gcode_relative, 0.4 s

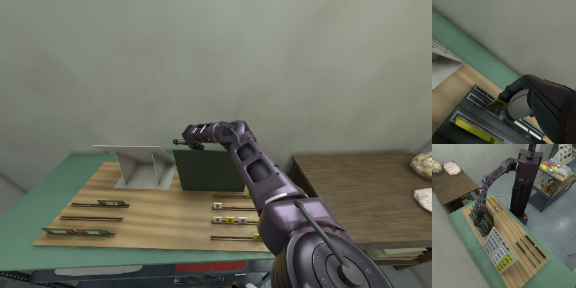R 632 -293 138, -20 17 -97, 71 -66 -26, 0, tips 13 32 104, 21 43 105, 5 45 104, -9 36 47, -18 35 43. Base. Camera 121 -53 683, 63 -46 -63, -59 -81 0

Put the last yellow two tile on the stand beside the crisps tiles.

G91 G1 X-5.4 Y4.5 Z-4.6
M100 (thumb) 0.3 1.1 0.0
